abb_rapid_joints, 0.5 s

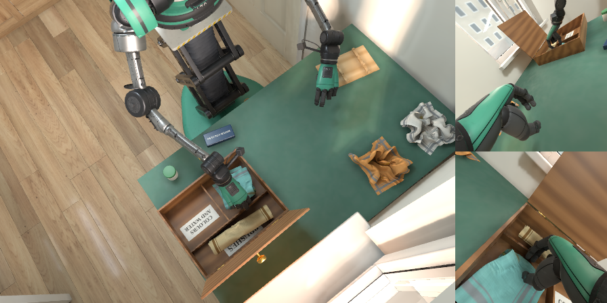R joints 42 29 -37 63 33 -50 16, 637 -265 836, 2 -1 -100, 100 4 2, 26, tips 15 27 125, 24 67 126, 6 68 126, -10 40 66, -21 39 60. L joints 19 40 -21 97 68 -51 -32, 526 191 903, 19 -18 -97, -69 68 -26, 30, tips 15 -24 124, 23 -69 125, 6 -69 125, -10 -40 66, -22 -40 59. Torso joints 333. Base. Camera 953 -353 2203, -34 11 -93, 58 80 -12
T_ROB_R: MoveAbsJ [42.1,29.0,-37.3,63.3,32.7,-50.1,16.4], vmax, fine, tool0;
T_ROB_R: g_MoveTo 25.6;
T_ROB_R: Set_thumb [15.1,26.5,124.6];
T_ROB_R: Set_index [23.9,66.7,125.5];
T_ROB_R: Set_middle [6.5,67.6,126.1];
T_ROB_R: Set_ring [-9.9,40.2,66.0];
T_ROB_R: Set_little [-21.1,39.3,59.8];
T_ROB_L: MoveAbsJ [18.9,40.2,-20.7,96.6,67.8,-50.8,-32.0], vmax, fine, tool0;
T_ROB_L: g_MoveTo 30.0;
T_ROB_L: Set_thumb [15.4,-24.3,124.3];
T_ROB_L: Set_index [23.4,-69.1,125.1];
T_ROB_L: Set_middle [6.1,-69.4,125.4];
T_ROB_L: Set_ring [-9.7,-39.9,65.6];
T_ROB_L: Set_little [-21.7,-39.6,59.0];
Set_torso [333.5];
Set_base [0.0,0.0,0.0];

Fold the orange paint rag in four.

T_ROB_R: MoveAbsJ [40.6,32.0,-35.3,72.2,30.4,-51.2,19.9], vmax, fine, tool0;
T_ROB_R: g_MoveTo 28.4;
T_ROB_R: Set_thumb [15.1,25.6,124.6];
T_ROB_R: Set_index [23.9,68.5,125.5];
T_ROB_R: Set_middle [6.4,68.5,125.1];
T_ROB_R: Set_ring [-10.0,40.0,66.0];
T_ROB_R: Set_little [-21.6,39.3,59.3];
T_ROB_L: g_MoveTo 30.3;
T_ROB_L: Set_thumb [15.0,-24.6,124.3];
T_ROB_L: Set_index [23.4,-68.5,125.1];
T_ROB_L: Set_middle [6.1,-69.2,125.4];
T_ROB_L: Set_ring [-9.7,-39.9,65.7];
T_ROB_L: Set_little [-21.3,-39.6,58.5];
Set_base [0.0,-0.1,0.0];
